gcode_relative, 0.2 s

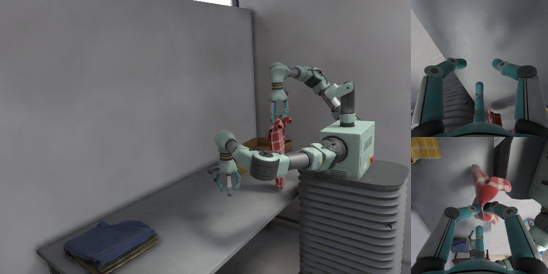R 352 47 1190, 0 0 -100, -83 55 0, 34, tips 0 -5 144, 10 8 146, -50 29 147. L 400 453 929, 0 -1 -100, 98 20 0, 55, tips 0 35 147, 31 -18 146, -31 -18 146. Base. Camera -368 1459 1492, 64 -73 -24, -76 -64 -8

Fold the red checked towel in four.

T1 G91 G1 X-2.3 Y0.0 Z-0.6 A0.4 B-0.1 C-2.4 S19.8
T2 G91 G1 X0.0 Y0.0 Z0.0 A0.0 B0.0 C0.0 S55.0
